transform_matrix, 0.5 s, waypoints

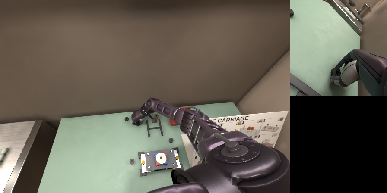R 478 -158 15, 0 0 -100, 32 95 0, 13, tips 13 20 104, 13 55 106, 5 37 62, -8 33 55, -18 33 50. Base. Camera 119 -36 759, 56 -27 -78, -44 -90 0
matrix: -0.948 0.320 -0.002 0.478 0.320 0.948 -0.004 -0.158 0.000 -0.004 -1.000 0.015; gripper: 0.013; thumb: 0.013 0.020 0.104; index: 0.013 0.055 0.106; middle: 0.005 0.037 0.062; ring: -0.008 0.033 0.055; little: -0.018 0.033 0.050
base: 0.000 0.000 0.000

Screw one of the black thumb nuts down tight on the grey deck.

matrix: -0.992 0.123 0.000 0.465 0.123 0.992 -0.004 -0.155 -0.001 -0.004 -1.000 0.083; gripper: 0.000; thumb: 0.014 0.032 0.102; index: 0.015 0.043 0.102; middle: 0.005 0.037 0.057; ring: -0.008 0.034 0.051; little: -0.017 0.033 0.045
